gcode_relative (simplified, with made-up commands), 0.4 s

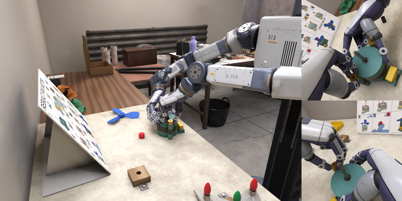R 581 -111 63, -20 77 -60, 97 25 1, 78, tips 16 -2 125, 23 91 126, 6 91 125, -11 43 56, -22 42 51. L 588 -58 82, 1 0 -100, -68 73 0, 12, tips 16 -33 124, 25 -60 125, 5 -59 125, -10 -43 55, -22 -41 51. Base. Camera 942 578 462, -36 -85 -38, -92 40 -2

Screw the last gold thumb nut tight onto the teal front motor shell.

T1 G91 G1 X0.0 Y0.0 Z0.0 A0.0 B0.0 C0.0 S62.7
T2 G91 G1 X-0.4 Y-0.3 Z0.0 A-0.3 B0.3 C-3.9 S0.0
T2 M100 (thumb) -1.1 0.0 0.8
